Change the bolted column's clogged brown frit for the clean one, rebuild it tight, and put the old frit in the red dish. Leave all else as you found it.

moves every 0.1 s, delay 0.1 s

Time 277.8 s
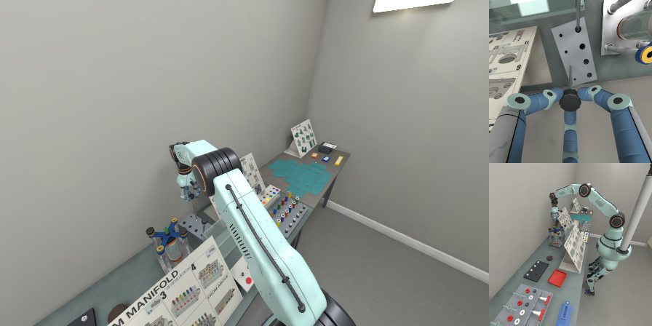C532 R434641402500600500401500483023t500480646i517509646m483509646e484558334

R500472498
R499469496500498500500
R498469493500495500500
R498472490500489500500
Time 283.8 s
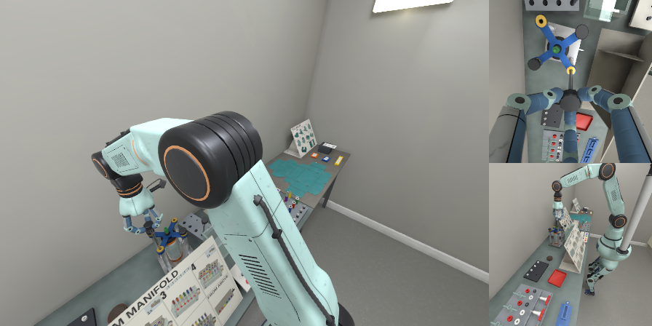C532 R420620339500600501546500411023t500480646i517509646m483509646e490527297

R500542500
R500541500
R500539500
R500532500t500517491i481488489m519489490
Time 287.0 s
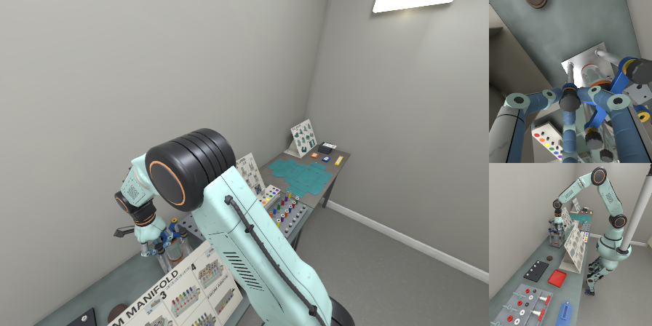C532 R420647339500600500530500595023t500480646i516510646m482509646e481535303

R499500501500552500500i486492493m515493493
R499500501500552500500
R499500501500552500500
R499501501501552500500
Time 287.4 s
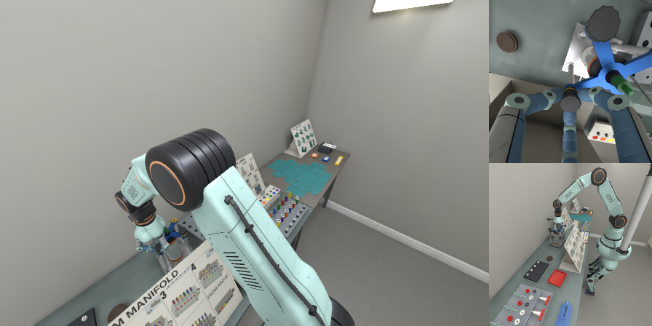C532 R420647339500600500588500547023t500480645i516510646m482509646e481535303

R499501501501552500500
R499500501500549500500t500509496i490493495m512494495
R499500501500531500500t500503499i496497499m504498499
Rt500499500i501500500m499500500
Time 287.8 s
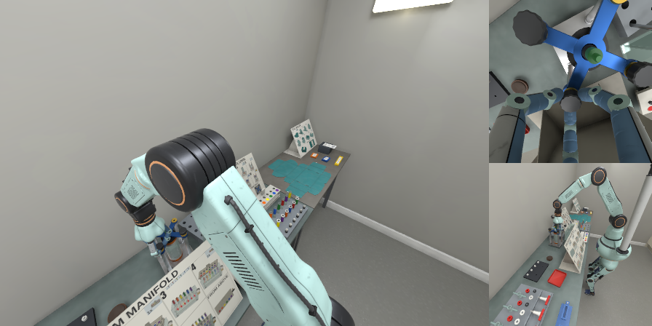C532 R420647339500600500597500477024t500481645i517511646m482510647e481535303

Rt500496500i502501500m497501500
Rt500494500i504502500m496502500
Ri503502499
Rt500499500
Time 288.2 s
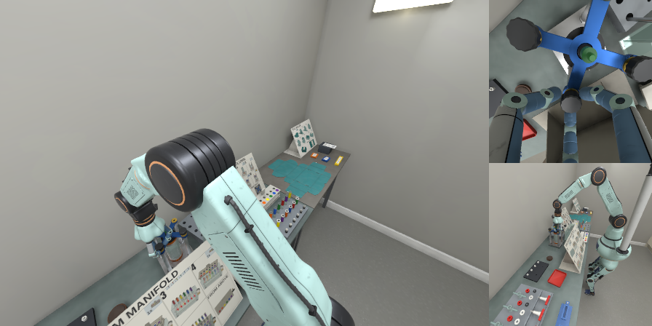C532 R420647339500600500596500473032t500476645i519512647m479512647e481535302

Rt500500501i503501500m498501500
Rt500499501
Rt500498501
Rt500498500i502500500
hold
Rt500499500
R500499500
R500494500
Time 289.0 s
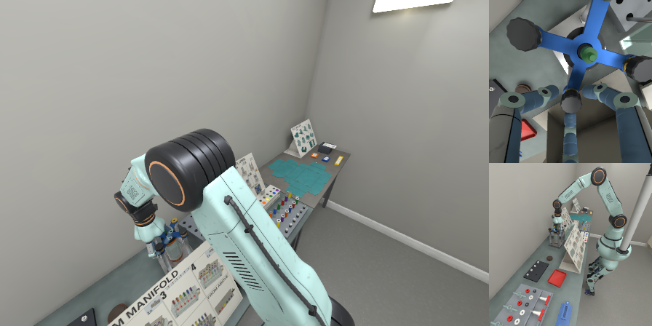C532 R420647339500600500596500473038t500473646i524513646m476513647e481535302

R500487500
R500478501
R502473502500498500500
R507477506500487500500
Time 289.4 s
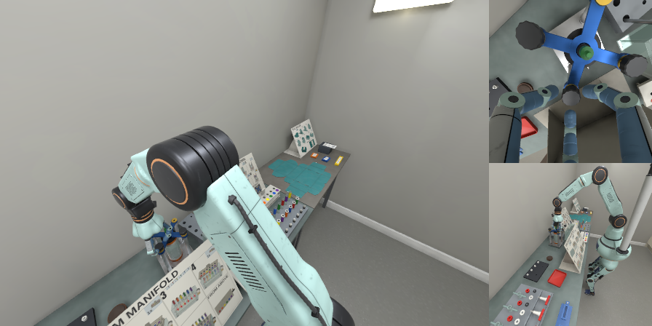C532 R420641339500600500596500473038t500473646i524513646m476513647e484533301

R512484511500474500500
R516491515500462500500
R517497517500454500500
R517500517500451500500
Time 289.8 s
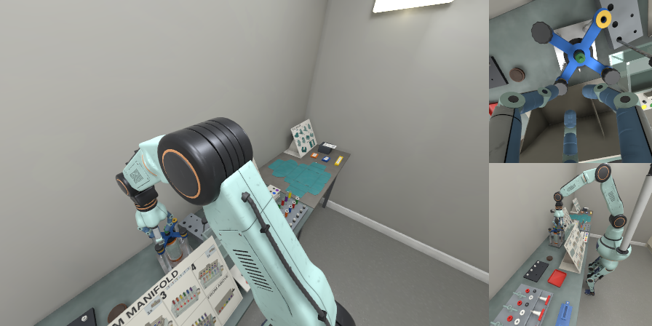C532 R425633343500600500600500509038t500473646i524513646m476513647e489529301

R517500517500451500500
R518500518500451500500
R518500517500451499500
R518500517500450499500
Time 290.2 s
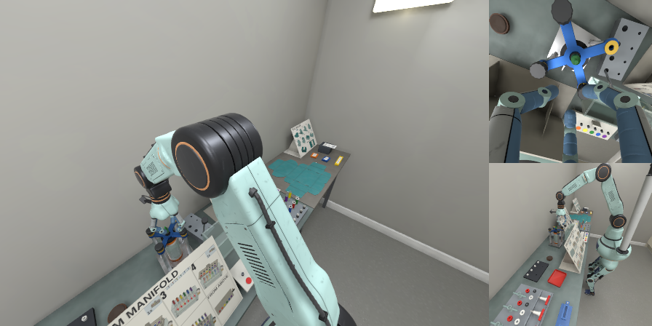C532 R432633351499600500568501574038t500473646i524513646m476513647e492529303

R517500517500450500500
R517500517500450500500
R518500517500450500500
R518501517500451500500
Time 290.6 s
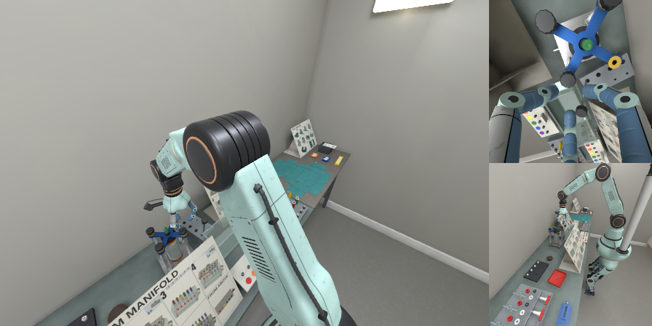C532 R440633358500600500498500600038t500473646i524513646m476513647e495528306

R518502517501450500500
R517503517501451500500
R517504517500451500500
R517505517500450499500
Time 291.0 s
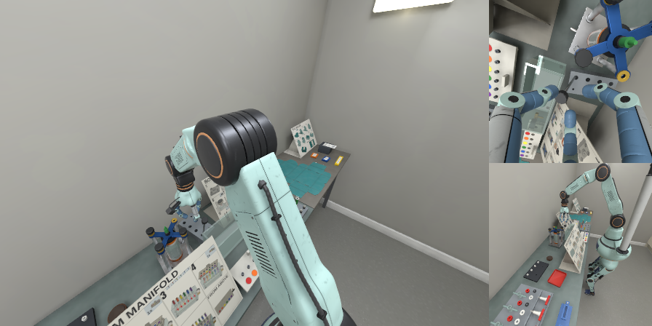C532 R448634366500600500431500573038t500473646i524513646m476513647e498528309

R516507516500450499500
R512511511500451500500
R507514507500455500500
R503510503501471500500
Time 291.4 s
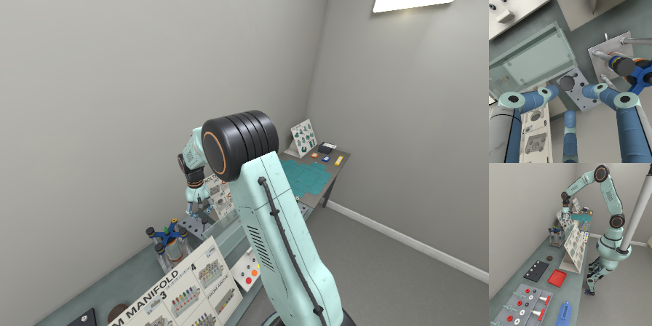C532 R455637372500600499400500506038t500473646i524513646m476513647e499530313

hold
hold
hold
R501505498503500505500
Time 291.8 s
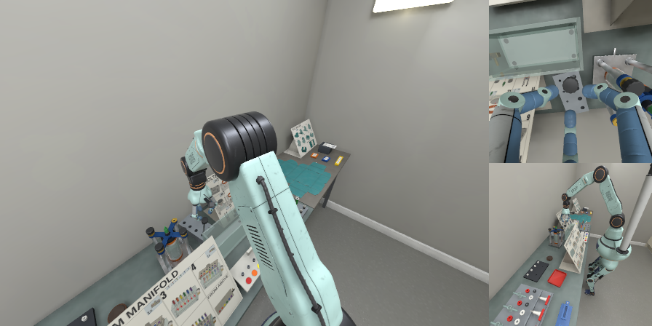C532 R455640373500600500402500480038t500473646i524513646m476513647e499531314

R503510497507500510500
R505511496508500512500
R505512497508500512500
R503513499506500508500
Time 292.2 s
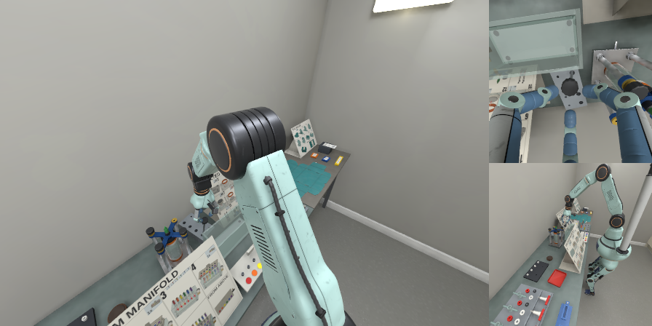C532 R456643372488599508403490480038t500473646i524513646m476513647e502528311

R501514500504501505500
R499516501
R498514501
R498509501
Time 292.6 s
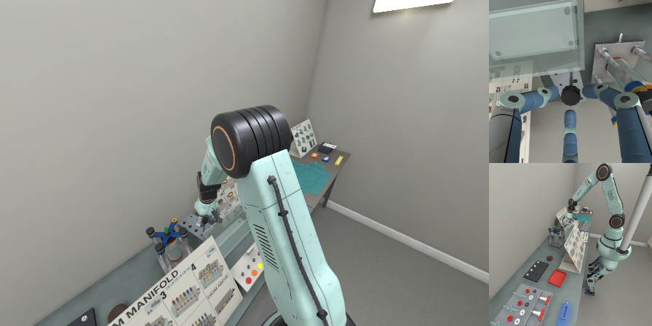C532 R456650373479597515404482480038t500473646i524513646m476513647e503528312

hold
hold
Rt500505500i496498500m505497499
hold
